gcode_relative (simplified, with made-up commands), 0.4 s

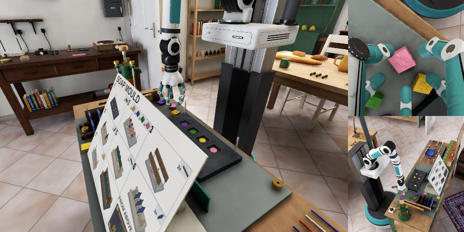R 392 -5 59, -6 -1 -100, 32 95 -3, 60, tips 0 -38 147, 37 -12 147, 23 31 147, -22 30 147, -37 -12 147. Base. Camera 782 674 441, -43 -74 -52, -86 50 0

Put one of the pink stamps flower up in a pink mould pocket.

G91 G1 X-0.2 Y0.1 Z-9.4 A0.0 B0.0 C0.0 S50.9
M100 (thumb) 0.0 1.7 0.0
M100 (index) -2.8 0.3 -0.3
M100 (middle) -1.9 -1.5 -0.1
M100 (ring) 0.9 -1.4 -0.1
M100 (little) 2.8 0.3 -0.3
